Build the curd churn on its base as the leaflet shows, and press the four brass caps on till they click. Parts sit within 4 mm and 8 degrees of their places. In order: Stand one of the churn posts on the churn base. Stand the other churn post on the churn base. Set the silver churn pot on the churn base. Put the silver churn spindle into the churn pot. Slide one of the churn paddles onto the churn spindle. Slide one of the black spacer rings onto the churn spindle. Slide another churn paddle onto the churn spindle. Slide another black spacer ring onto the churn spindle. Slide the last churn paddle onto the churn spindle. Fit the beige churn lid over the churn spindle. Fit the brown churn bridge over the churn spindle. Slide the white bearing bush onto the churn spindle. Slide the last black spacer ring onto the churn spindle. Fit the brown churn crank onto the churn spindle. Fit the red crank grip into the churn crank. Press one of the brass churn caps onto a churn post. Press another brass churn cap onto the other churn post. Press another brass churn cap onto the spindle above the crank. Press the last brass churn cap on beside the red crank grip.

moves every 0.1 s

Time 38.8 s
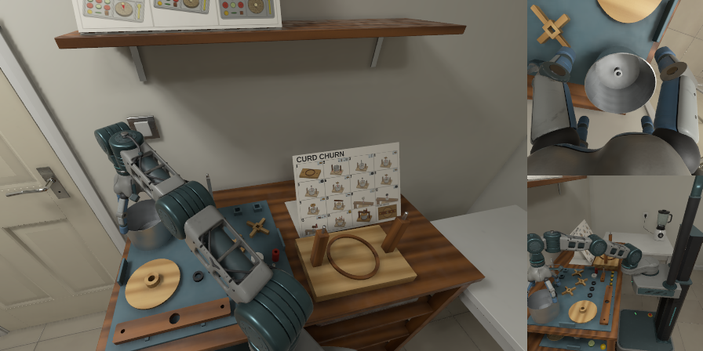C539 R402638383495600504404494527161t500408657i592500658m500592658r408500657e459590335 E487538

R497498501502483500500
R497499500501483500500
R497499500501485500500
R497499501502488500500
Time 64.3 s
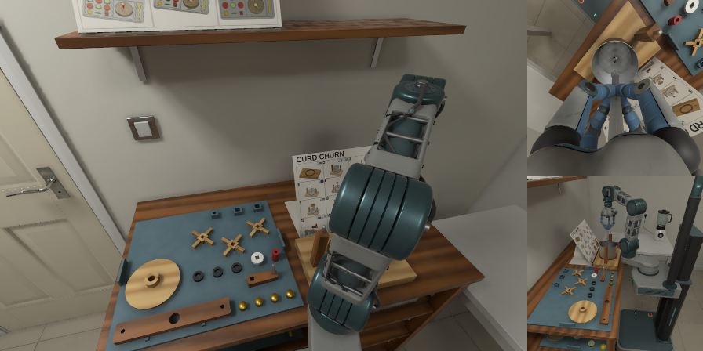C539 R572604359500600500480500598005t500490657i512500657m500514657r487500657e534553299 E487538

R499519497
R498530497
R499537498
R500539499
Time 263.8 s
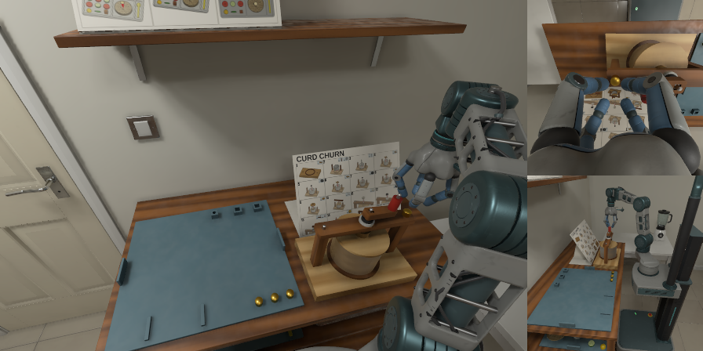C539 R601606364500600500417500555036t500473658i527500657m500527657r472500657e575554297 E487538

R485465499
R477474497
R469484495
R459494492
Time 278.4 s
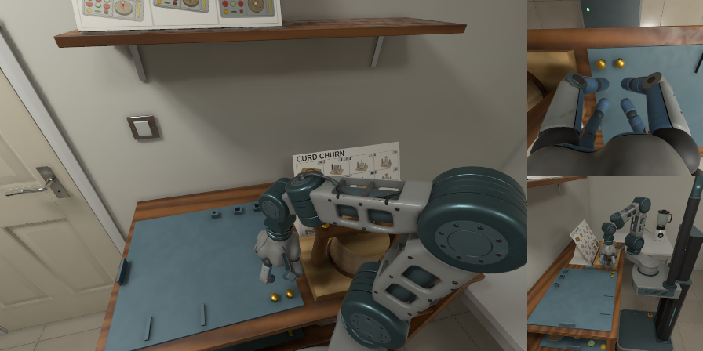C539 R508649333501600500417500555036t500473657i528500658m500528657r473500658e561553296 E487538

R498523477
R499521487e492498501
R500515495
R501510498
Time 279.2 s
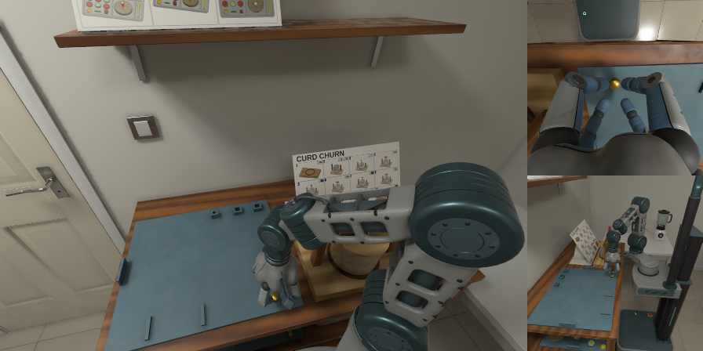C539 R507660326500600500417500555036t500473657i528500658m500528657r473500658e558552297 E487538

hold
hold
hold
R501506500
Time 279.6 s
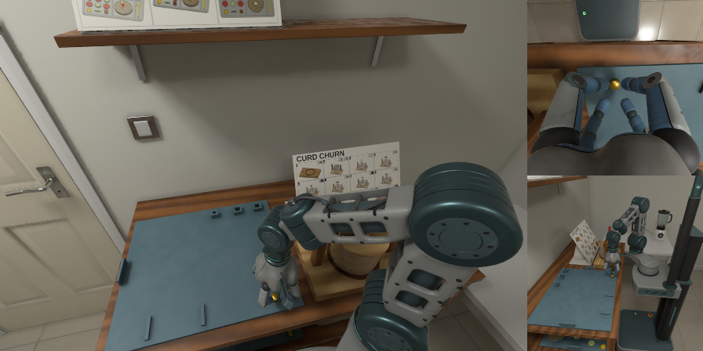C539 R507660326500600500417500555036t500473657i528500658m500528657r473500658e558552297 E487538

R501512500
R500516500e490503502
R500516500e490504501
R501513499e492503501
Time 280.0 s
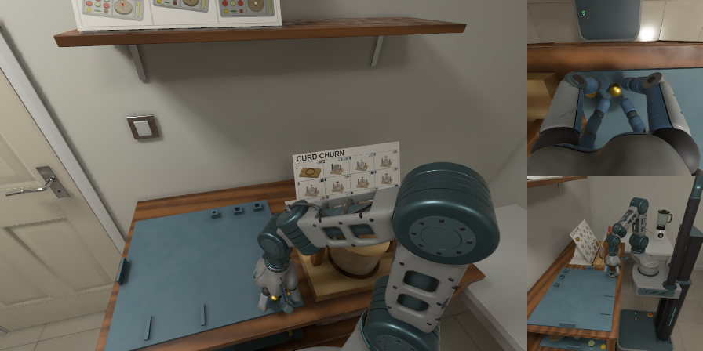C539 R508667326500600500417500555036t500473657i528500658m500528657r473500658e554553299 E487538

R500509500
R500505500
hold
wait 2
Rt500504501i494500500m500495500r506500500
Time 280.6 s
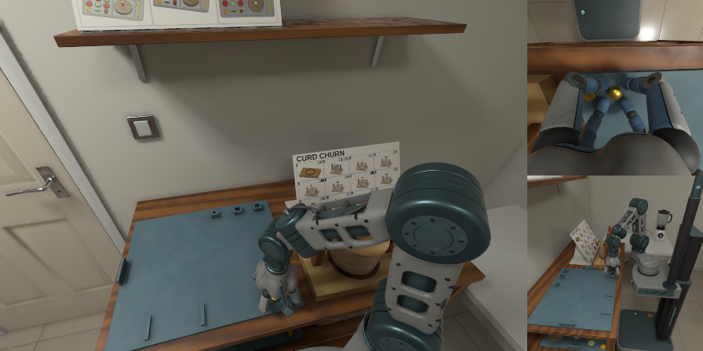C539 R508669326500600500417500555036t500473657i528500658m500528657r473500658e552554299 E487538

hold
Rt500505500i494500500m500495500r506500500
Rt500506500i494500500m500495500r506500500
Rt500506500i494500500m500495500r506500500
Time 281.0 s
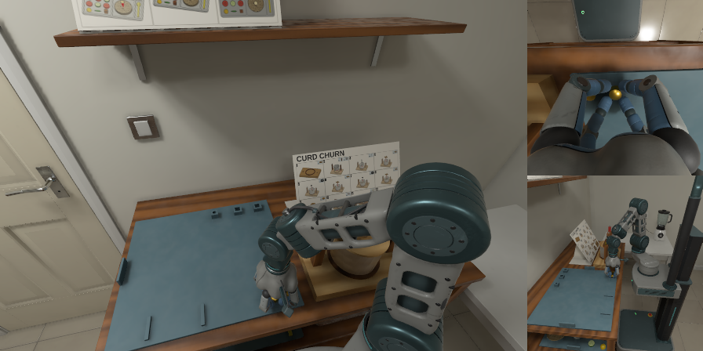C539 R508669326500600500417500555024t500479658i521500658m500522658r480500658e552554299 E487538

Rt500506500i494500500m500495500r506500500
Rt500506499i499500499m500499499r501500499
Rt500505497i492500495m500493496r509500495
Rt500512493i480500489m500481490r520500489
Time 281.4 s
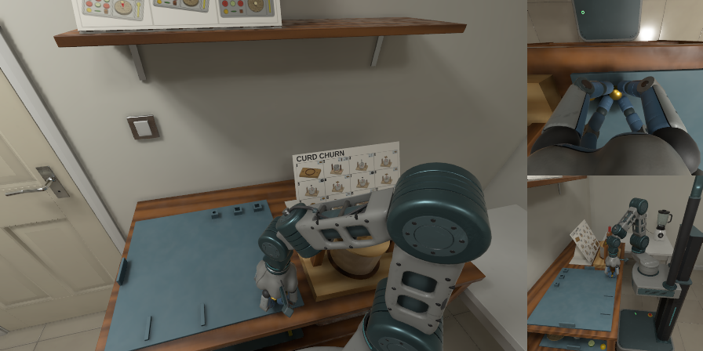C539 R508669326500600500417500555018t500483658i519500658m500520658r481500658e553554299 E487538

Rt500518489i471500482m500471483r530500482
R500496500t500518489i470500481m500470482r531500481
R500488500
R500480503t500517490
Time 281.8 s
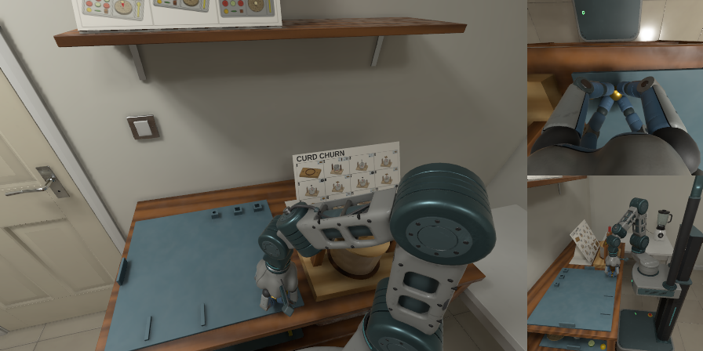C539 R508666326500600500417500555016t500484656i517500657m500519657r483500657e554553298 E487538

R501475508
R503471517
R506468529
R510465534
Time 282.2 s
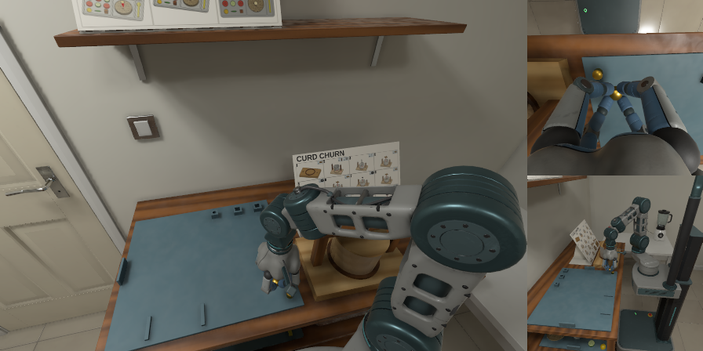C539 R509654333500600500417500555016t500484656i517500657m500519657r483500657e559553296 E487538

R513461533
R517457526
R521453518
R524451512
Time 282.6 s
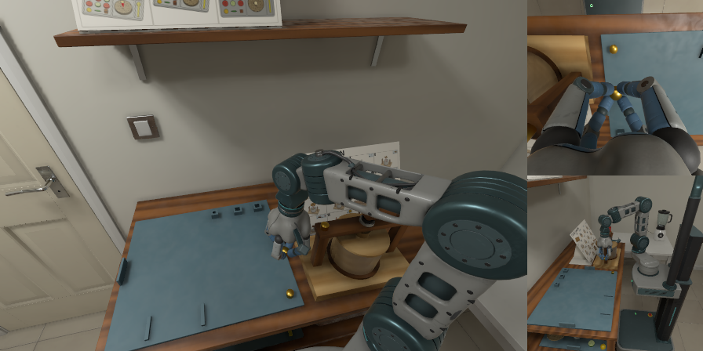C539 R516636344499600500417500555016t500485656i517500657m500519657r483500657e563552293 E487538

R526452509
R530454509i471501482r530501481
R534457509i471501482m500470481r530501481
R539462509t500516491i470501482r530501481
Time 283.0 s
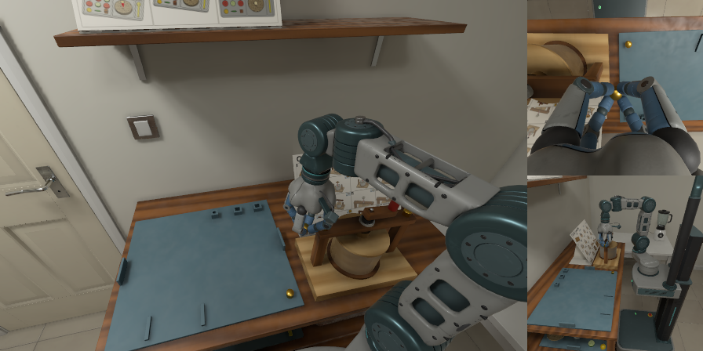C539 R529616348499600500417499555016t500485656i517500657m500519657r483500657e567552287 E487538

R544469510i470501481r530501481
R548476511i471502482r530502481
R551480511i471502482r530502481
R551482510i471502482r530502481
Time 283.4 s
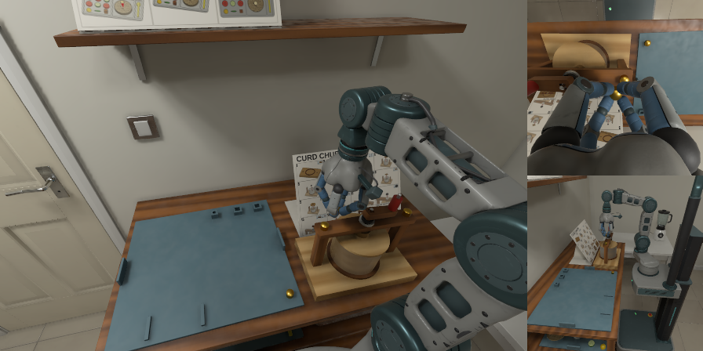C539 R548605353500600500417500555016t500484656i517500657m500519657r483500657e568552284 E487538

R548483509i471502482r530502481
R543487509i471502482r530502481
R536492509i471502482r530502481
R526499510i471502482r530502481e506501508
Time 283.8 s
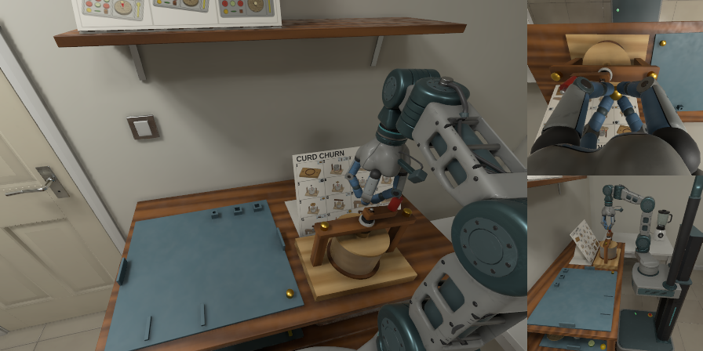C539 R566600356499600500417499555016t500484656i517500657m500519657r483500657e569552287 E487538

R516507510i471502482r530502481
R508511508i471502481r530502481
R502510506i471502481r530502481
R499507504i471502482r530502481
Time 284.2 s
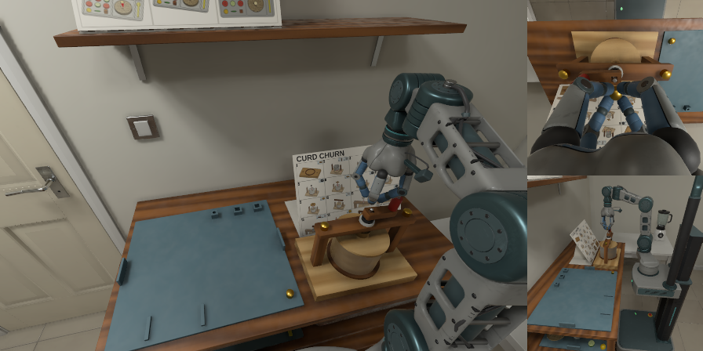C539 R571603360500600500417500555016t500484656i517500657m500519657r483500657e570553289 E487538

R500505502i471502482r530502481
R500503501i471503482r530503481
R499502501i471503482r530503481
R499501501i471503482r530503481
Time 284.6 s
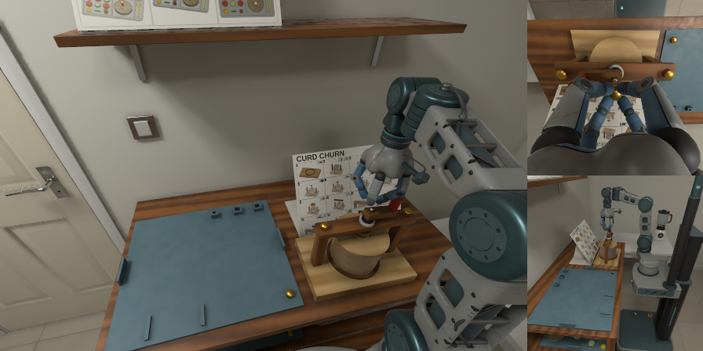C539 R571605360500600500417500555016t500484656i517500657m500519657r483500657e570553289 E487538

Ri471503482r530503481
Ri471503482r530503481
Ri471503481r530503480
Ri471503481r530503480
R501501498i471503482r530503481
R502502495i471503482r530503481
